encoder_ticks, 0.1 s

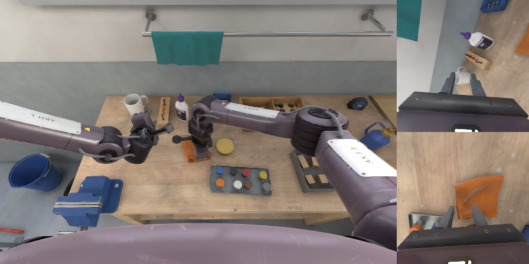R joints 65 11 -94 70 -71 -23 46, 476 -6 49, 6 1 -100, 98 18 6, 42. L joints 99 42 -145 119 10 -68 42, 547 178 209, 88 5 -46, -44 -24 -87, 36. Torso joints 920. Base. Head 0 56. Camera 128 0 738, 55 0 -83, 0 -100 0
2791,2169,978,2850,1244,1790,2576,42,3174,2523,397,3398,2167,1278,2529,36,920,0,0,2048,2048,2686

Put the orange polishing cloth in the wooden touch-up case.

2785,2159,975,2831,1250,1793,2569,42,3106,2524,367,3372,2517,1283,2194,36,923,0,0,2048,2047,2686
